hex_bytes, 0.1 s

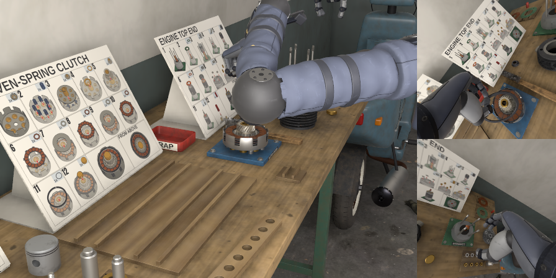R 373 239 1625, 0 100 0, -70 0 71, 54, tips 15 12 125, 24 81 126, 6 82 125, -10 40 66, -22 39 59. L 89 358 1234, 0 100 0, 58 0 -81, 0, tips 18 -37 107, 19 -50 107, 7 -45 63, -10 -43 56, -22 -41 51. Base. Camera 532, 0 37 93, 100 0 0

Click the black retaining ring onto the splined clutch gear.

8008008008008008006F680080080080080080080080080080080080080080080080880C82E800800800FFF800800800800800800800800800800800800800800800800800800
